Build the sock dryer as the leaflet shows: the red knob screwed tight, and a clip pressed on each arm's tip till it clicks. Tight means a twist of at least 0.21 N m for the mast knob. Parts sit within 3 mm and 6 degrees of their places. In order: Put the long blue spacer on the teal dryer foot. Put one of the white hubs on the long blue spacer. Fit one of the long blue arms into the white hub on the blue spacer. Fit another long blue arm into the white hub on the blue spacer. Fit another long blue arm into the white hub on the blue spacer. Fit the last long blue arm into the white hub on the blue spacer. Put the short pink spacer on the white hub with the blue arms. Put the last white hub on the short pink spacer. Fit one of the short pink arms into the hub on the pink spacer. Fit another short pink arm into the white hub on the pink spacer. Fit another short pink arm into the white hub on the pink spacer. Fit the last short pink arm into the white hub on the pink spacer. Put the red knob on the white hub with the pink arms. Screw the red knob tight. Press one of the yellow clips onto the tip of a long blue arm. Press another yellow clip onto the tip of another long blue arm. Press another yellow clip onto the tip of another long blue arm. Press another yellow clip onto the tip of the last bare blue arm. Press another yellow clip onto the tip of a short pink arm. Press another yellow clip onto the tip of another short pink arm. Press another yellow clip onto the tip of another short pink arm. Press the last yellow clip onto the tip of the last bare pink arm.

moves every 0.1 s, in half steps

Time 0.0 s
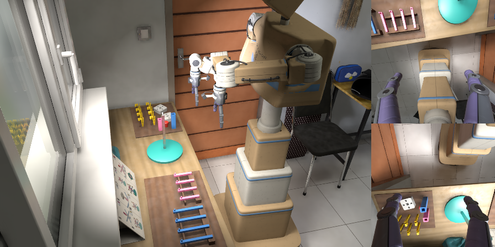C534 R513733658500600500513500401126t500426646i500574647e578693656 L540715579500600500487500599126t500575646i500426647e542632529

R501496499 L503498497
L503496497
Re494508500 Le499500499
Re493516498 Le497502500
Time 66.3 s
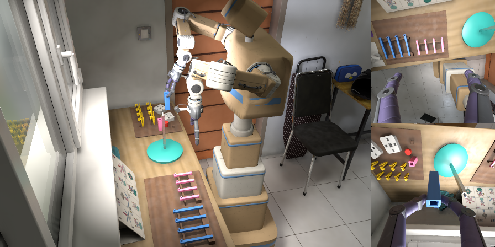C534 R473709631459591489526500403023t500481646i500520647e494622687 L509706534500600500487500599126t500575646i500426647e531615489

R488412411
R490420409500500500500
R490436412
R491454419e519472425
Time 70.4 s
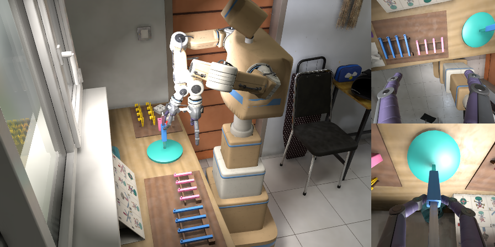C534 R469748605458590488526499403023t500481646i500520647e492646653 L509706534500600500487500599126t500575646i500426647e531616489

R503568503e504576507
R503560503e506570511
R504546504e506554511
R503528503
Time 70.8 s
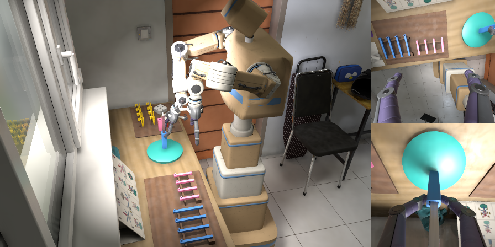C534 R469760605458590488526499403023t500482646i500520647e493659655 L509706534500600500487500599126t500575646i500426647e531615489

R503510503
R503502503
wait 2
R503496503t500507498i500489497
Rt500499500i500499500
R504496504t500498500i500502500
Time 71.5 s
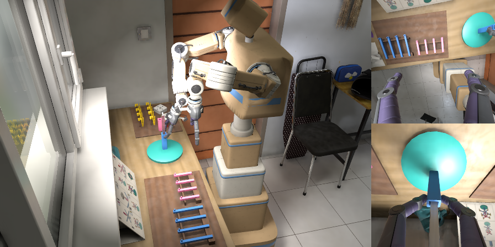C534 R469761605458590488526499403024t500481646i500521647e493661655 L509706534500600500487500599126t500575646i500426647e531615489

Rt500496500i500504500
R503494503t500489500i500510500
R503492503t500478500i500522499
R508480503t500471500i500529499
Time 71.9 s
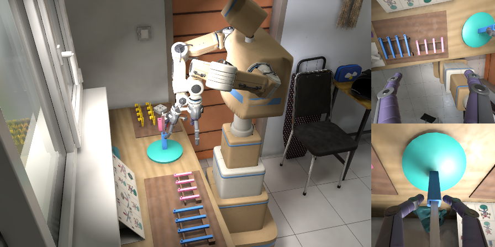C534 R470761606458590487526499404047t500469646i500532647e493660655 L509706534500600500487500599126t500575646i500426647e531615489

R517466506i500521499
R523450509
R527442516500502500500
R529446541500512500500e491462517
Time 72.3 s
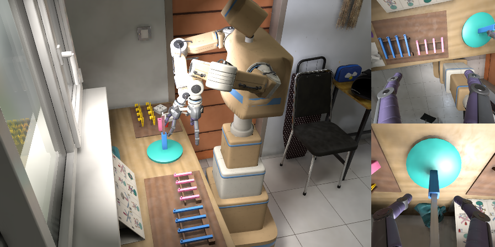C534 R474752607458590487526498403089t500447646i500552646e491655658 L509706534500600500487500599126t500575646i500426647e531615489

R529456573501524499500
R520472601501534499500
R511488620501540499500
R503506629503540500500e495502566
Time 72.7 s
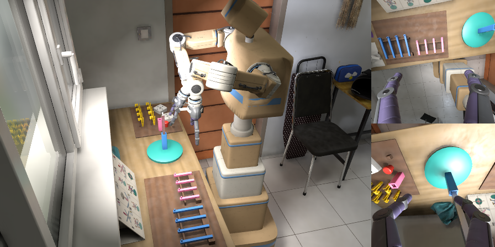C534 R478746626457590496505498400089t500447646i500552646e489651667 L509706534500600500487500599126t500575646i500426647e531615489

R495518630503540500500e498506575
R487528624501538499500e503512586
R481534621501536499500e510520596
R477538620501534499500e523534606
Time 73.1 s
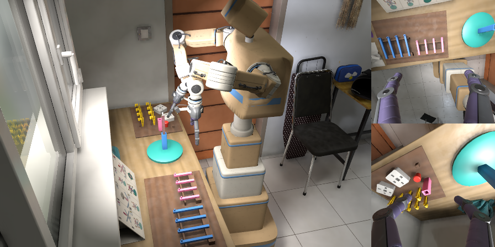C534 R476751652458590509477499403089t500447646i500553646e491653685 L509706534500600500487500599126t500575646i500426647e531615489

R472538617500530500500e531528604
R469542617500530500500e540532601
R466544617500530500500e543528587
R465544616500528500500
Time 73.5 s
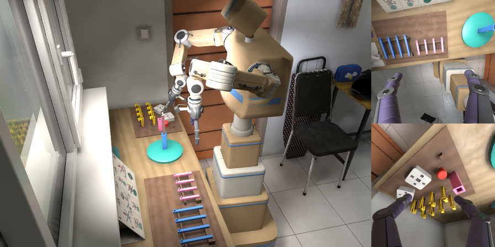C534 R469761677462591518456500410089t500447646i500553646e498660705 L509706534500600500487500599126t500575646i500426647e531615489

R463542611500526500500
R460544611500528500500
R460544608500528500500
R463538597499524501500
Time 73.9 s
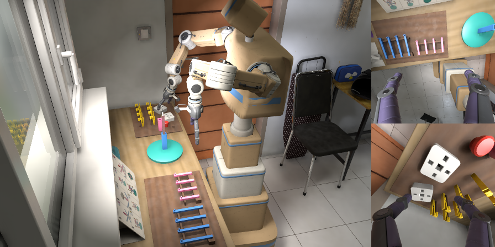C534 R461771701467591526439501421089t500447646i500553646e504664713 L509706534500600500487500599126t500575646i500426647e531615489

R469532583499520501500
R477520559499514501500
R487512535501510501500
R494504517
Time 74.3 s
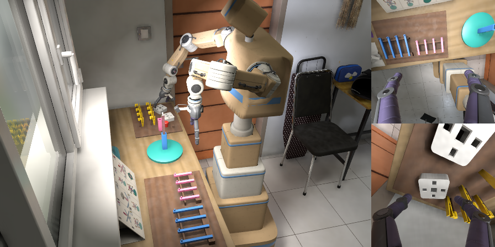C534 R456776715470591529431500428089t500447646i500553646e506668713 L509706534500600500487500599126t500575646i500426647e531615489

R500500506500502500500
hold
R501496499
hold
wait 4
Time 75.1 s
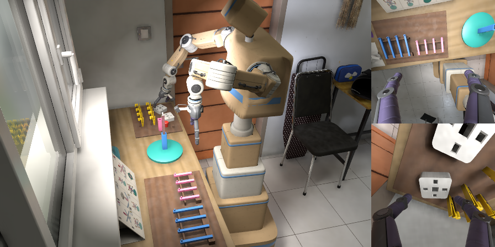C534 R455777715470591529430500429089t500447646i500553646e506668713 L509706534500600500487500599126t500575646i500426647e531615489

R501496496
hold
hold
hold
R500506497501498501500
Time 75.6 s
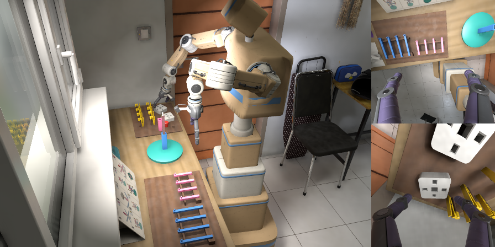C534 R455777715470591529430500429089t500447646i500553646e506668712 L509706534500600500487500599126t500575646i500426647e531615489

R497518497501496501500
R497530497
R499536499500496500500
R501530499
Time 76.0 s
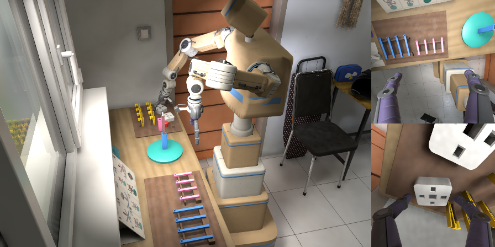C534 R454784715469591529432500427089t500447646i500553646e505673709 L509706534500600500487500599126t500575646i500426647e531615489

R503522500
R503510500
hold
hold
hold
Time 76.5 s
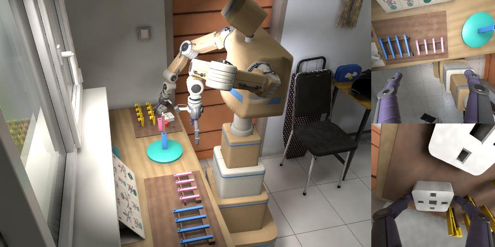C534 R454786715469591529432500426089t500447646i500553646e506676707 L509706534500600500487500599126t500575646i500426647e531615489

Rt500514500i500487500
hold
Ri500487500
Rt500492499i500499500
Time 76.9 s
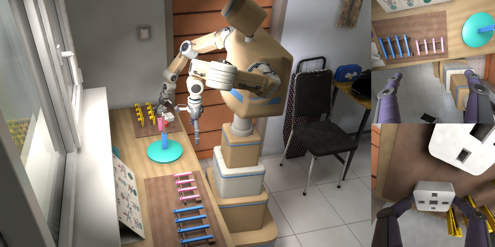C534 R454786715469591529432500426069t500458646i500543646e506676707 L509706534500600500487500599126t500575646i500426647e531615489

Rt500505499i500480497
Rt500522496i500462490
Rt500537491i500449480
Ri500454482
Rt500537491i500454482
Rt500533493i500456485
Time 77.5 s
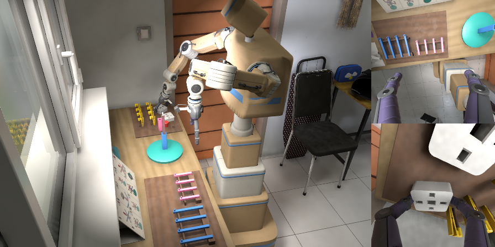C534 R454787715469591529432500427065t500456646i500537646e506676707 L509706534500600500487500599126t500575646i500426647e531615489

R501488499t500531494i500459487
R501472499t500529495i500461488
R503456497t500527495i500462489
R504440496i500463489
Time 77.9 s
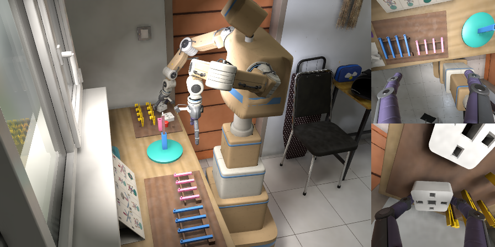C534 R454781714469591529432500426066t500456646i500538646e506673710 L509706534500600500487500599126t500575646i500426647e531615489

R511424486500496500500t500526495
R520408469500492500500
R530400448500486500500e504436533
R539404431500480500500
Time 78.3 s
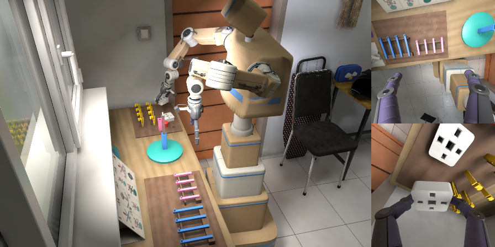C534 R459762707466590526438499422066t500456646i500538646e507661718 L509706534500600500487500599126t500575646i500426647e531615489

R544410416501476499500
R545418406501474499500
R544428399501474499500t500526496i500464490
R540434394501472499500e458470449
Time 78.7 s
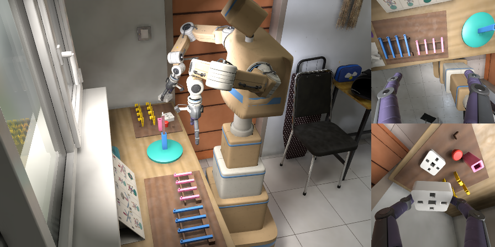C534 R467747687462590519454499411066t500456646i500538646e506653718 L509706534500600500487500599126t500575646i500426647e531615489

R537438392501470499500e450464434
R534438386501468499500e445448412
R528440386501470499500e448436395
R524440384501470499500e458426385
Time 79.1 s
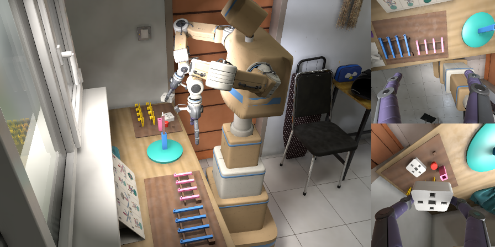C534 R473734664458590511475500403066t500456646i500538646e495643701 L509705534500600500487500599126t500575646i500426647e531615489

R517442386501470499500e473430392
R510442387500470500500e487440406
R502442384500468500500e498434409
R493444384500470500500e505444419
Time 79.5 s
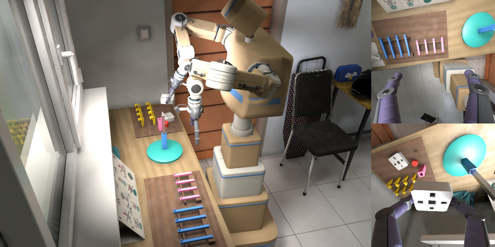C534 R473723640457590502497501400066t500456646i500538646e491629680 L509706534500600500487500599126t500575646i500426647e531615489

R486444385500470497500e509458432
R482448384499470499500e511472439
R483456388500472500500
R489470397499476501500
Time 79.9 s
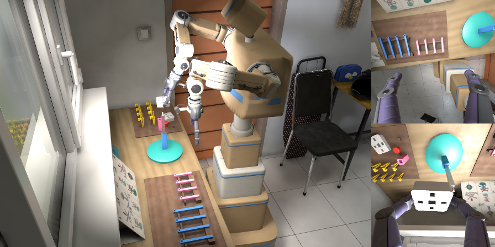C534 R469713615458591494517501401066t500456646i500538646e493621666 L509706534500600500487500599126t500575646i500426647e531615489

R497482419497480500500
R502492445497486500500
R503496469499492501500
R503498489
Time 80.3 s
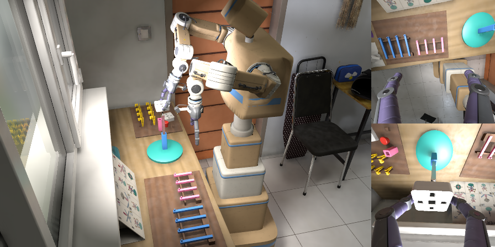C534 R469712604459591490525501403066t500456646i500538646e494622658 L509706534500600500487500599126t500575646i500426647e531615489

hold
hold
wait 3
R503498506
hold
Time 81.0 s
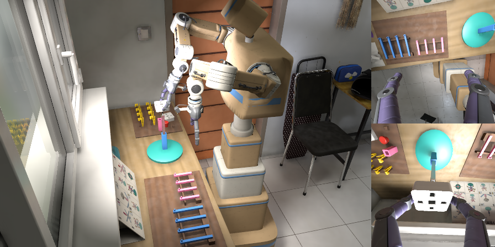C534 R469712605458590490525500403066t500456646i500538646e494622658 L509706534500600500487500599126t500575646i500426647e531615489

hold
hold
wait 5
R503510503
R504522501
